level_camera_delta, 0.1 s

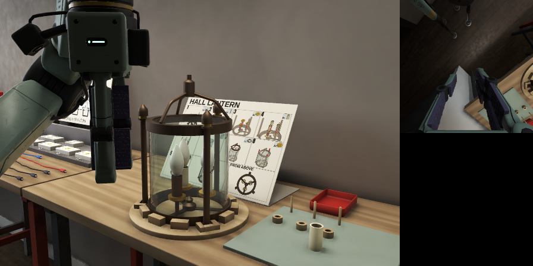R -99 97 382, 1 100 0, -12 1 99, 40. Base. Camera 367, 0 18 98, 100 0 0

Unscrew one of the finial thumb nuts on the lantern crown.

R482476548500523501500 B500500500
